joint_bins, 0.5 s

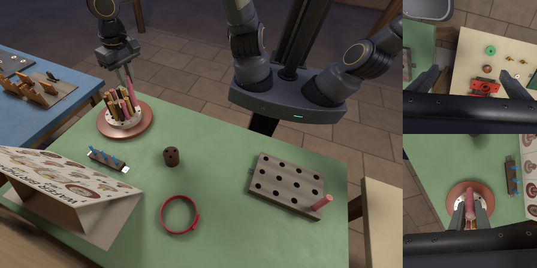R joints 5 20 -44 82 0 69 63, 376 -529 269, 0 0 -100, 95 -32 0, 17. L joints 17 3 -15 104 -18 64 -25, 331 438 265, 0 0 -100, 0 100 0, 110. Torso joints 579. Base. Camera 813 -168 659, -61 -16 -78, -28 96 3

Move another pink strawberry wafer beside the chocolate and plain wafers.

201 174 132 34 171 172 110 35 128 128 128 128 128 128 128 255 128 128 128 128
